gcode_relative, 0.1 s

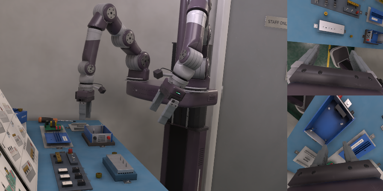R 391 -176 111, 0 2 -100, 85 52 1, 47. L 420 300 216, 21 -38 -90, -47 -85 25, 94. Base. Camera 1264 1046 431, -71 -69 -14, -70 71 7

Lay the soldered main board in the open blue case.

T1 G91 G1 X2.7 Y-12.4 Z0.4 A0.0 B-0.2 C9.1 S47.0
